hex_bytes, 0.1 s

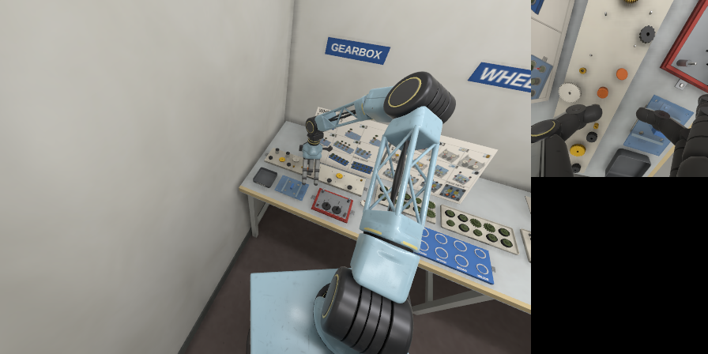R 236 875 772, -1 100 -6, -7 -6 -100, 53, tips 0 -39 162, 30 124 157, 0 37 163, -30 124 157. Base. Camera 931, 0 78 63, 100 0 0

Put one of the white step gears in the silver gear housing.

75E6F67F87F8805812A7B800800800800800800800800800800800800800800800
